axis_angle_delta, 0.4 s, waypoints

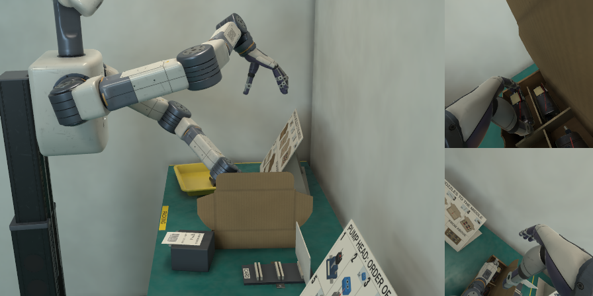R 624 23 472, 0 0 -100, 100 0 0, 96, tips 15 -12 123, 21 106 124, 4 106 125, -13 107 122, -28 104 102. L 635 -41 57, 25 -16 -96, -95 13 -27, 85, tips 15 2 125, 24 -98 126, 6 -98 125, -10 -43 56, -22 -42 51. Base. Camera 267 -1666 846, 12 94 -31, 99 -14 -2

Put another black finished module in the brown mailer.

right position: 0.0 0.0 -0.1; thumb: 0.0 0.0 0.0
left position: 0.0 0.0 -1.7; rotation: 0.11 0.99 -0.01 10.6; gripper: 7.1; thumb: 0.0 -1.7 0.1; index: -0.1 1.0 0.2; middle: 0.0 0.8 0.0; ring: 0.0 0.0 0.0; little: 0.1 0.1 0.1
base: 0.0 0.0 0.0
